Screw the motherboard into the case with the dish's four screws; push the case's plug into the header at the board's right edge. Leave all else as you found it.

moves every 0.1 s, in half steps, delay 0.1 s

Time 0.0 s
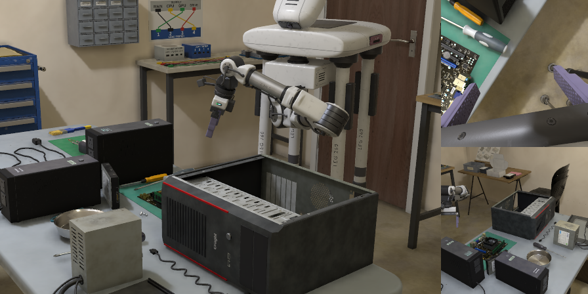C516 R494639783472595515517490598110e587618741

hold
R500498500
R500490500e500490500
R500478500e500478500
R500466500e500466500
R500458500e500458500
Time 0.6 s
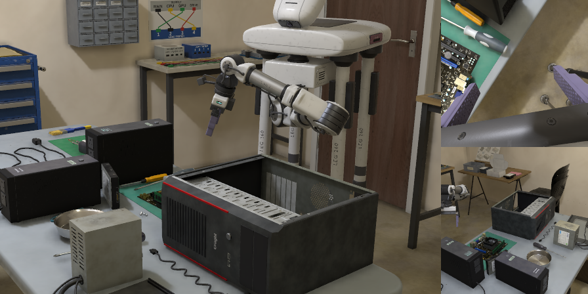C516 R494637783472595515517490598110e587616741

R500450500e498450501
R500444500e498448501
R500448500e498452501
R500456500e500458500
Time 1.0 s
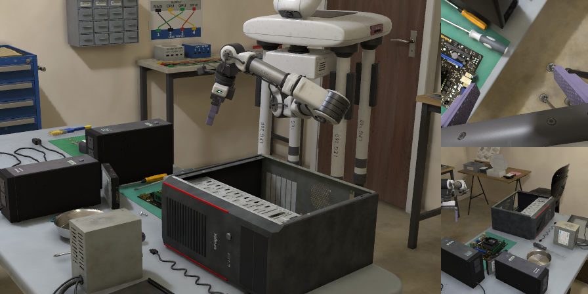C516 R494627783472595514517490598110e587606741

R500460500e500460500
R500460500e500460500
R500460500e500460500
R500460500e500460500
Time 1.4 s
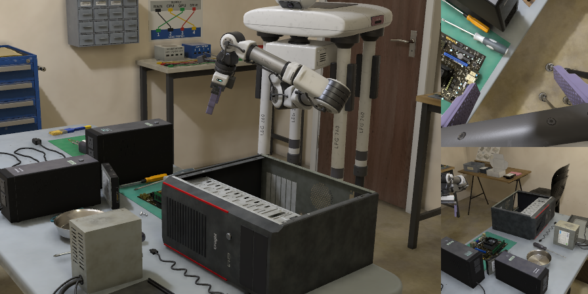C516 R494619783472595515517490598110e587598741

R500462500e500460500
R500460500e500460500
R500460500e500460500
R500460500e500460500
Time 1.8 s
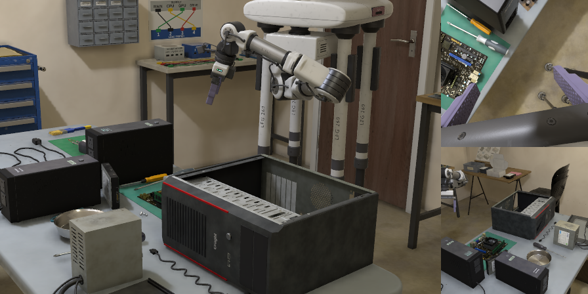C516 R494610783472595515517490598110e587588741

R500460500e500460500
R500462500e500460500
R500460500e500458500
R500458500e500456500
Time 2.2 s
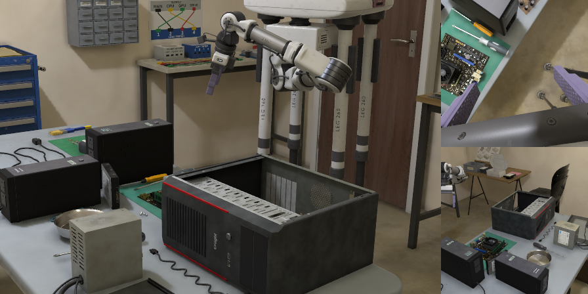C516 R494603783472595515517490598110e587582741

R500454500e500454500
R500454500e500454500
R500454500e500454500
R500456500e500456500
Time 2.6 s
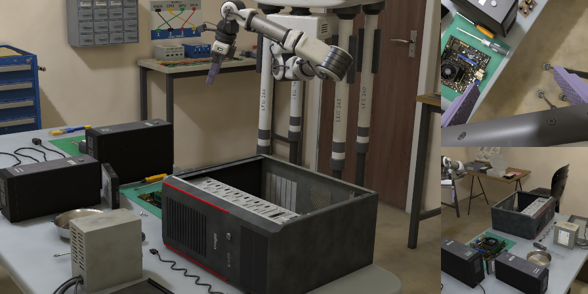C516 R494594783472595515517490598110e587573741

R500458500e500458500
R500462500e500460500
R500470500e502466499
R500482500e502478499
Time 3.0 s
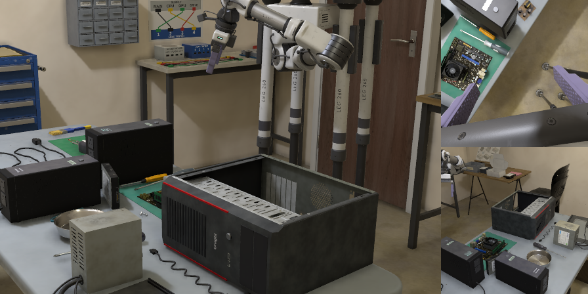C516 R494585783472595515517490598110e587564741

hold
hold
hold
hold
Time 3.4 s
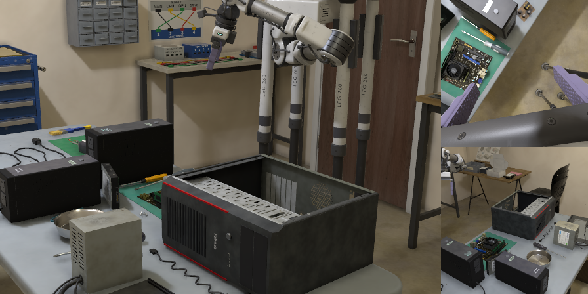C516 R494583783472595515517490598110e587562741

hold
R483498482488522503500
R464498458476546507500
R445498437465570507500
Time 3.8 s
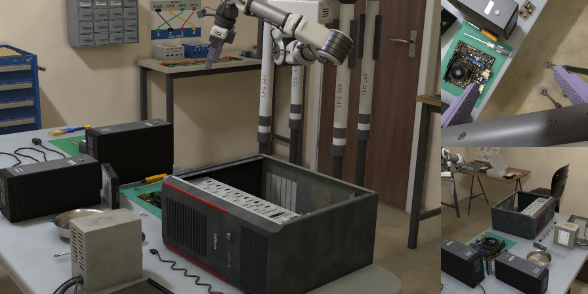C516 R492583781472595512526495596110e586562740

R434500422457584506500
R429500416451594503500e439496491
R428500415450596501500e456468500
R428508415450596497500e459470501
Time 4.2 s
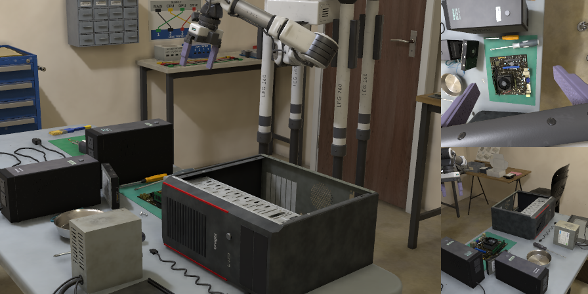C516 R478583763473596499579523556110e573562738

R428522415450594494500e460490498
R433550421454586492500e456516495
R440572428460576491500
R447584436464568490500
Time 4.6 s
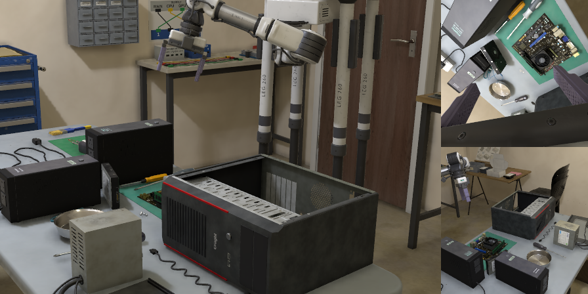C516 R465592748473595485596526494110e565563737

R453584442466560489500
R462568455473548490500
R472550468482536492500
R486526483489520497500
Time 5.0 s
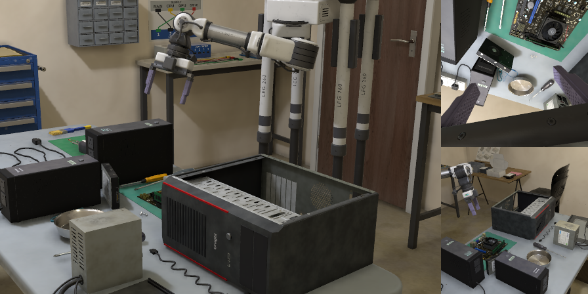C516 R457606739474594478589515457110e561567737

R494510494
hold
hold
hold
B505497499
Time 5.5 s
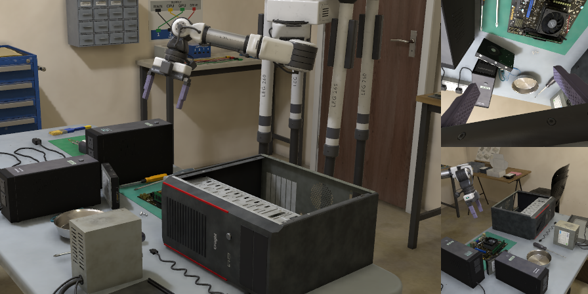C516 R456607738473593477587514454110e561567737

B515491496
B527484493
B538478490
R496504498 B546473488
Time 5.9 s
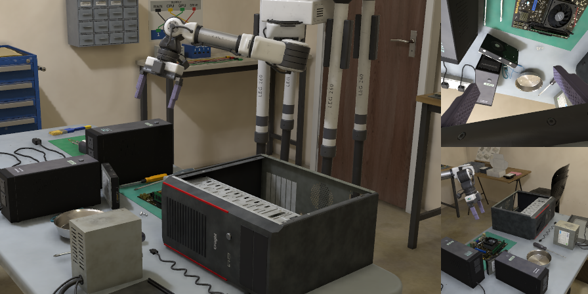C516 R445607736472593477587514452110e549567733

B553469487
B558467486
B561465485
B561464484
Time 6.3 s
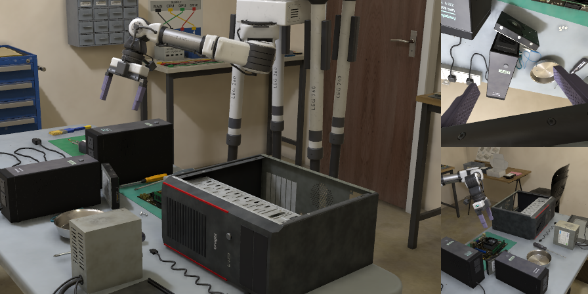C516 R416607730471593478585514449110e520567723

B559465485
B554468486
B548472487
B540476489
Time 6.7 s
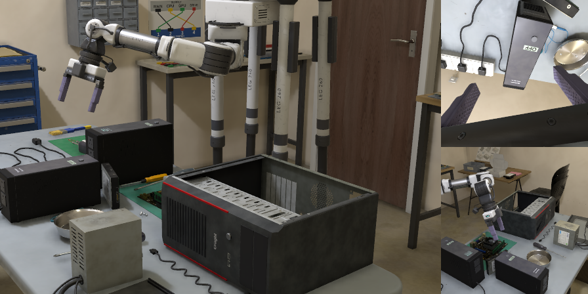C516 R387608726471593479583514446110e491567715

B531482492
B520489495
hold
hold
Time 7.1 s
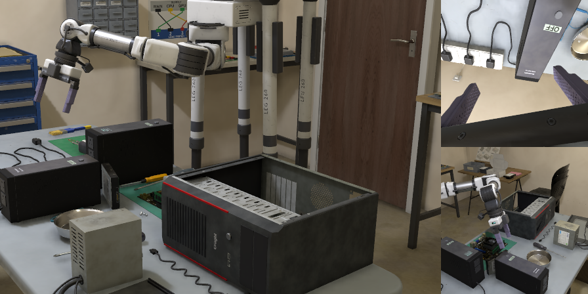C516 R375608725471593480582514444110e480567712

hold
hold
hold
hold
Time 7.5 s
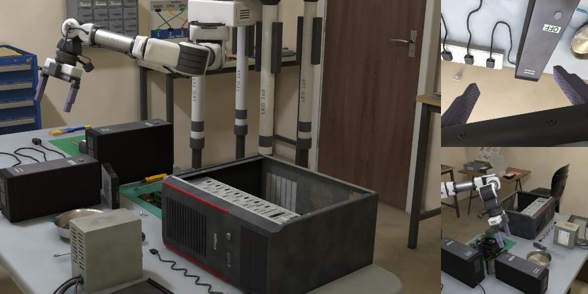C516 R376607725470593480582514444110e480567712

hold
R512500477501494502460
R524500449501488502460
R539500420504480502460
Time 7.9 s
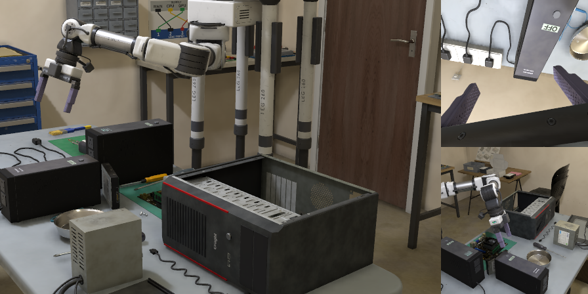C516 R378608720470593479584515447102e482568711

R545498407505478504460
R549500398505476504460
R550500395502474503460
R551500397501474502460
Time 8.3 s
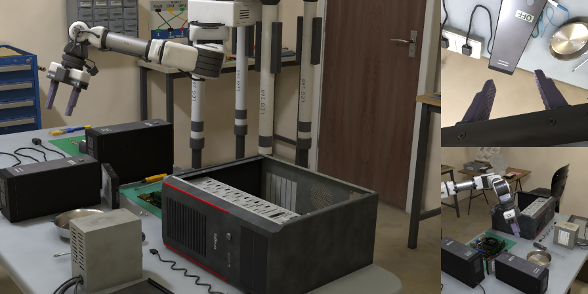C516 R387607701472593477591518462044e493569711

R551504397501474502469e539514500
R549518400503474501500
R544540405503476498500
R536566422508480493500
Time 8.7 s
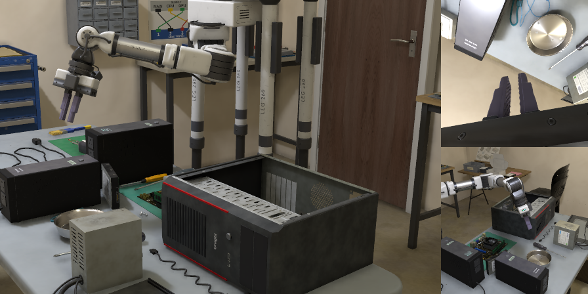C516 R397611681476594474596519479013e499572711

R529586437511486491500
R522598450514488492500
R520602454513488490500
R519604457513488490500
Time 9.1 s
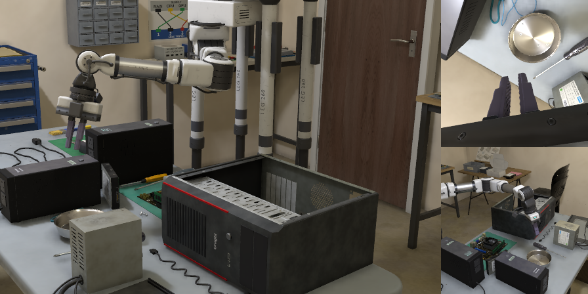C516 R402630670484597481598514489013e497579711

R519604457513490490500
R519604457513490490500
R519602457512488489500
R518600459512488489500
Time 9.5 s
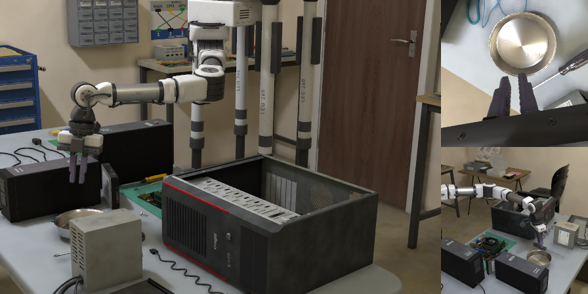C516 R406651661493599489600507498013e490587711

R516592460512490489500
R514574469509492492500
R510554478506494494500
R506528487
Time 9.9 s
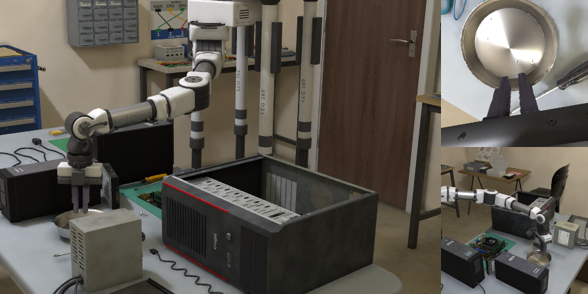C516 R409665656499600495600501503013e482592713

hold
hold
hold
hold
R501514502
